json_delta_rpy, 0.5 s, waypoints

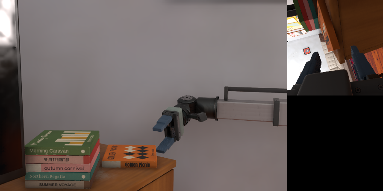R 697 537 25, -26 92 -30, 8 -29 -95, 63. Camera 76 1222 286, 70 -70 -14, -70 -71 1

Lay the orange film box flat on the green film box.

{"arm": {"position": {"x": -16.6, "y": 47.0, "z": -16.0}, "rotation": {"roll": 16.5, "pitch": 4.8, "yaw": -0.6}, "grip": 0.38}}
